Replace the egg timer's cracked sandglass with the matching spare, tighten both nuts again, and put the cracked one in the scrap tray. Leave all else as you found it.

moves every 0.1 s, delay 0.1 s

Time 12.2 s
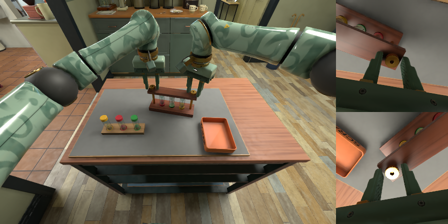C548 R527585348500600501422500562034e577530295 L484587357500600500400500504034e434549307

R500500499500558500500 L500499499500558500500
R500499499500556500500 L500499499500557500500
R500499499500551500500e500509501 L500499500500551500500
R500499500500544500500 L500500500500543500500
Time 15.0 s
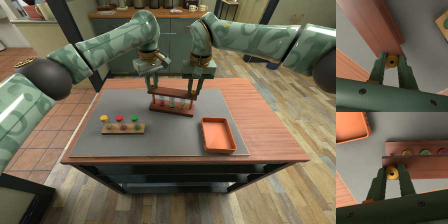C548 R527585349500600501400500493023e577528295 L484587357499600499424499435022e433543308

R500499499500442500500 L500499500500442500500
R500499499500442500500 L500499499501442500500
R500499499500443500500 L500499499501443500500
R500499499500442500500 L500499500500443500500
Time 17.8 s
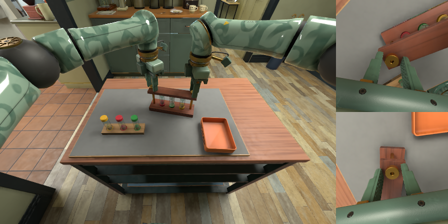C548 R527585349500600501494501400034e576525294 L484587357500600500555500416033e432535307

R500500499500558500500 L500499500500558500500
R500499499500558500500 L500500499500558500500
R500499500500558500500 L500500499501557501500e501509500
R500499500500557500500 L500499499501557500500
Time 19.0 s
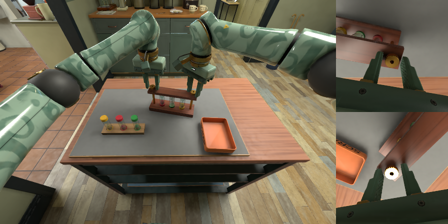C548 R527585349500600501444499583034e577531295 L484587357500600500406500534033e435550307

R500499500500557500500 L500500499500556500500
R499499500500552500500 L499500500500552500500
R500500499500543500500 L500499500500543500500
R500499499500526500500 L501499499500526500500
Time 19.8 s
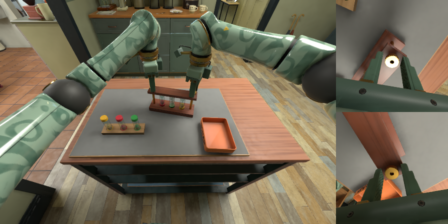C548 R527585349500600500544500590034e577534296 L484587357499600500481500598033e438555307

hold
L500499499500500500500
hold
R500499499501497500494 L500499499500497500494
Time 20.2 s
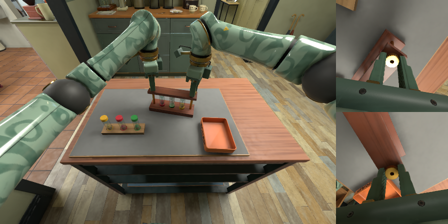C548 R527585349500600500543500590023e577534296 L484587357499600499481500598022e438555307

R500499499501483500500 L500499499500483500500
R500499499500466500500 L500499500500466500500
R500499499500453500500 L500499500500453500500
R500499499501446500500 L500499500500446500500
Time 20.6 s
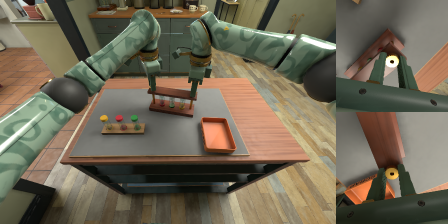C548 R527585349500600500520500598023e577534296 L484587357499600499458500591022e437554307

R500499498500443500500 L500499499500443500500
R500499499500442500500 L500499499500442500500
R500499499500443500500 L500499499500443500500
R500499499500443500500 L500499499500443500500
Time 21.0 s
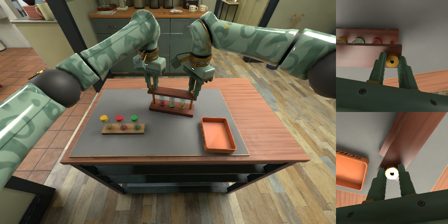C548 R527585348500600501443500582023e577531295 L484587357500600499405500532022e435549307

R500499499500442500500 L501499499500443500500
R500499499500442500500 L501499499500442500500
R500499499500443500500 L501499499500442500500
R500499499500443500500 L501499499500443500500
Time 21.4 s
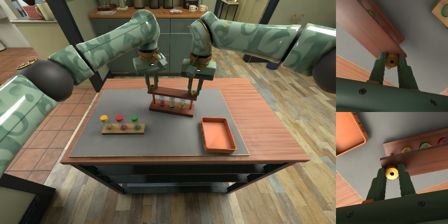C548 R527585348500600501401500513023e577528295 L484587357500600500412499452022e433543308

R500499499500442500500 L501500500500443500500
R500499499500442500500 L501500500500443500500
R500499499500442500500 L501500500500443500500
R500499499500443500500 L501500500500443500500
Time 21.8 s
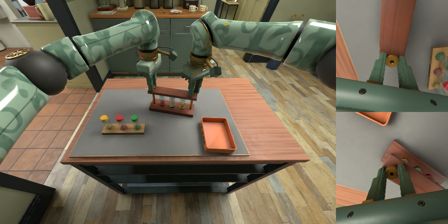C548 R527585349500600501423501436023e576526295 L484587357499600500477499403022e432538308

R500499499500443500500 L501500500500443500500
R500499500500442500500 L501500500500442500500
R500499500500443500500 L500500500500443500500
R500499500500442500500 L500500500500442500500
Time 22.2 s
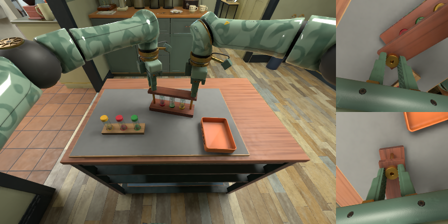C548 R527585349500600501495501400023e576525294 L484587357499600499556500417022e433533307

R500499500500443500500 L500500500500443500500
R500499500500443500500 L500500500500443500500
R500499500500442500500 L500500500500442500500
R500499500500443500500 L500500500500443500500
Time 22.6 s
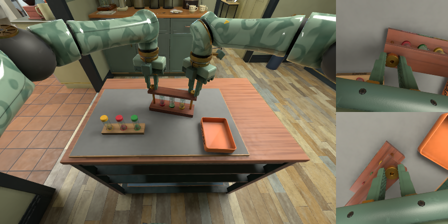C548 R527585349500600501571501429023e575523294 L484587357499600499599501485022e433529307

R500499500500448500500 L500500500501448500500
R500499500500456500511 L500500500501457500512e503487497
R500499500500473500500 L500500500500474500500
L500500500500490500500
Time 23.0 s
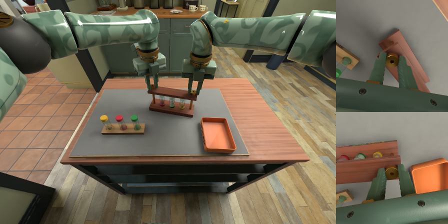C548 R527585349500600501600500496023e575522294 L484587357499600499583501556024e435524306

hold
R499500499500503500500 L499499499501503500500
R500500499500517500500 L500499499500518500500
R500500499500534500500 L500499499500534500500
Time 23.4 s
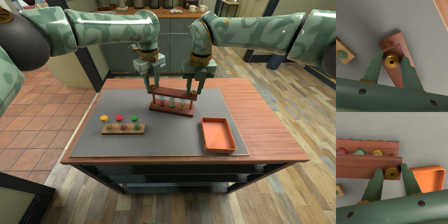C548 R527585349500600501600500503034e575522294 L484587357499600499578501562034e435523305

R500500499500547500500 L500499499500547500500
R500499499500555500500e503506501 L500499499500555500500
R500499499500557500500 L500500499500557500500
R500500499500558500500 L500500499500558500500
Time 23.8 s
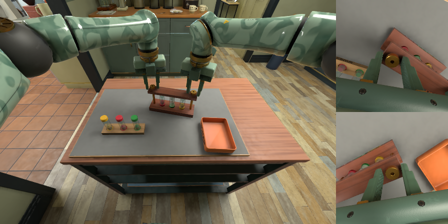C548 R527585349500600501584501445034e575523294 L484587357499600499600501506034e433527306

R500499499500558500500 L500499499500558500500
R500499499500557500500 L500499499500557500500
R500500499500558500500 L500500500500557500500e500510501
R500500500500558500500 L500500500500557500500
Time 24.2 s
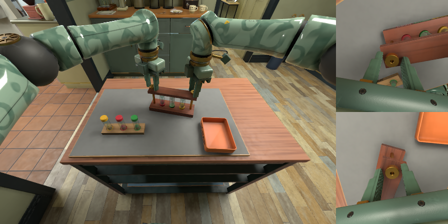C548 R527585348500600501516501401034e576525294 L484587357500600499571500430034e432533307

R500499500500558500500 L500499500501558500500
R500499499500557500500 L500500499500557500500
R500499499500557500500 L500500499500557500500
R500500499500558500500 L500500499500558500500
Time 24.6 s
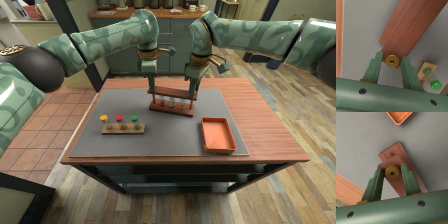C548 R527585348500600501438500422034e576526295 L484587357500600499496499400034e432538307

R500500499500558500500 L500499499501558500500
R500500499500558499500 L500499499501558500500
R500499500500558500500 L500499499501557500500
R499499500500557500500 L500500499500557501500
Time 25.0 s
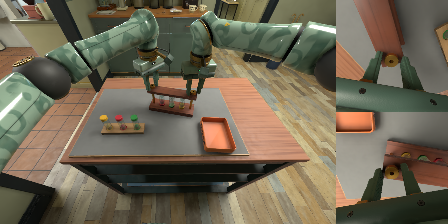C548 R527585348500600501400500494034e577528295 L484587357500600500423500436034e433543308

R500499499500558500500 L500500500500558501500
R500499499500558500500 L501500500500558500500
R500500499500558500500 L500500499500557500500
R500500500500558500500 L500499499500558500500
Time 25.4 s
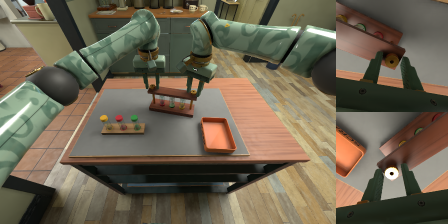C548 R527585348500600501428499570034e577530295 L484587357499600499401500513034e435548307

R500500499500557500500 L500499499500558500500
R500499499500556500500 L500500499500557500500
R500499499500551500500e500509501 L500500499500551500500
R500499499500544500500 L500500499500543500500
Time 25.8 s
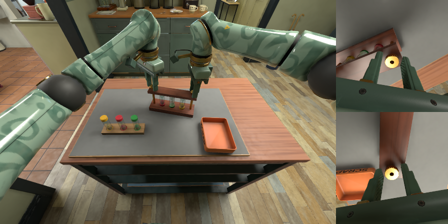C548 R527585348500600501493499600034e577532295 L484587357499600499435500576034e437553307

R500500500500527500500 L500499500501526500500
R500500500500510500500 L500499500500510500500
hold
R500499499 L500499499
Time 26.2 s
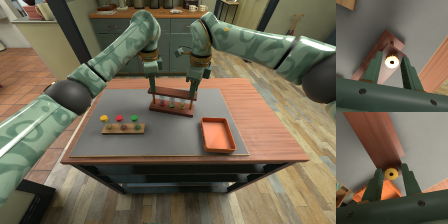C548 R527586349500600501543499590034e577535296 L484587357499600500481500598034e439556307

hold
hold
R500499499500500500483 L500499499500500500482
hold
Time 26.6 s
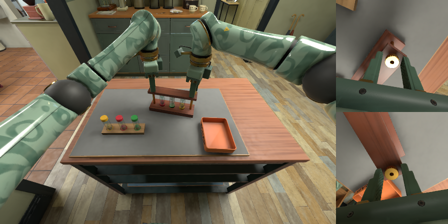C548 R527585349500600501543499590034e577535296 L484587357499600499481501598034e439556307

hold
hold
hold
hold
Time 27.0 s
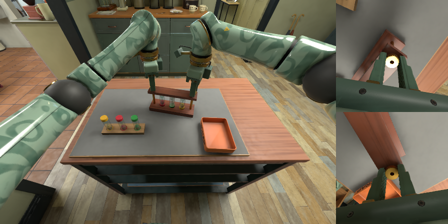C548 R527585348500600501543499590022e577535296 L484587357499600499481501598022e439556307

R500500499500491500500 L500499499501490500500
R500500499500474500494 L500499499501474500500
R500500499500459500500 L500499499501459500500
R500500498500449500500 L500499500501449500500
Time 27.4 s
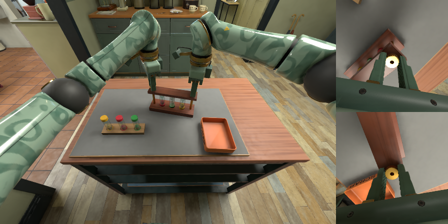C548 R527585349500600501520499598022e577534296 L484587357500600499458500591022e438555307

R500500498500445500500 L500499500500445500500
R500500498500442500500 L500499500500443500500
R500500498500442500500 L500499499501442500500
R500500498500442500500 L500499499500442500500
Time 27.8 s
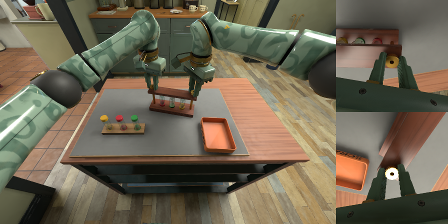C548 R527585348500600501444499583022e577531295 L484587357500600499406500533022e435550307

R500500498500442500500 L500499499500442500500
R500500498500443500500 L500499500500443500500
R500500498500442500500 L500499500500442500500
R500500499500442500500 L500499500500443500500
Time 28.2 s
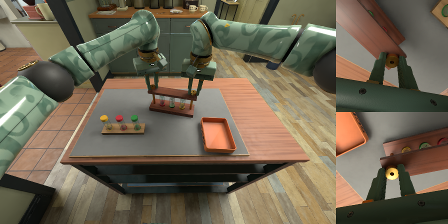C548 R527585348500600501401500514022e577529295 L484587357500600500412500452022e433545308

R500500499500443500500 L500499500500443500500
R500500499500443500500 L500499500500442500500
R500500499500442500500 L500499500500441500500
R500500499500443500500 L500499500500443500500
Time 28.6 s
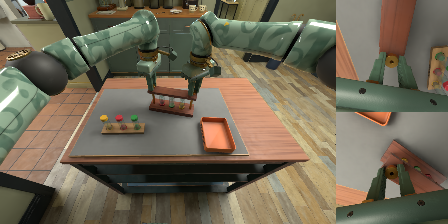C548 R527585348500600501417500444022e576526295 L484587357500600500467500406022e433540308

R500500499500442500500 L500499500500443500500
R500500499500442500500 L500499500500442500500
R500500499500442500500 L500499500500443500500
R500500499500442500500 L500500500500442500500
